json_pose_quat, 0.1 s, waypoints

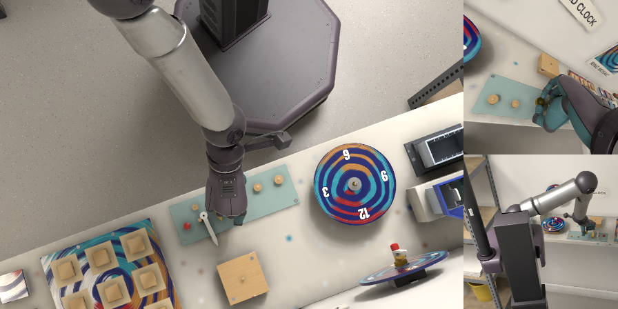R 360 -362 30, 0 0 -100, 82 -57 0, 7, tips 18 31 106, 18 62 109, 7 45 63, -10 43 56, -22 42 51. Base. Camera 411 -420 1320, -10 8 -99, 61 79 1
{"arm": {"position": [0.360, -0.362, 0.030], "rotation": [0.000, -0.886, -0.464, -0.001], "gripper": 0.007, "thumb": [0.018, 0.031, 0.106], "index": [0.018, 0.062, 0.109], "middle": [0.007, 0.045, 0.063], "ring": [-0.010, 0.043, 0.056], "little": [-0.022, 0.042, 0.051]}, "base": [0.000, 0.000, 0.000]}

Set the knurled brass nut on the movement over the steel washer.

{"arm": {"position": [0.365, -0.355, 0.035], "rotation": [-0.001, -0.888, -0.460, -0.002], "gripper": 0.000, "thumb": [0.018, 0.035, 0.105], "index": [0.019, 0.055, 0.105]}}
